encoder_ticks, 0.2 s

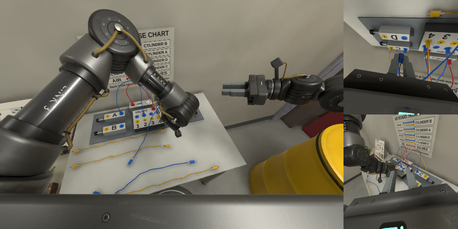R joints 83 74 -86 127 -17 16 82, 477 -203 345, 33 90 -28, 94 -34 0, 28. L joints 105 -16 -125 111 -74 -37 39, 521 -14 154, 70 -4 -71, 4 100 -2, 14. Torso joints 781. Base. Head 0 53. Camera 124 0 649, 61 0 -79, 0 -100 0
2989,2895,1075,3495,1853,2227,2983,28,3246,1871,629,3307,1207,1627,2489,14,781,0,0,2048,2049,2647

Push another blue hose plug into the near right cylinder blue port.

2991,2896,1076,3497,1852,2227,2986,28,3179,1893,606,3193,1259,1606,2366,0,780,0,0,2048,2049,2647
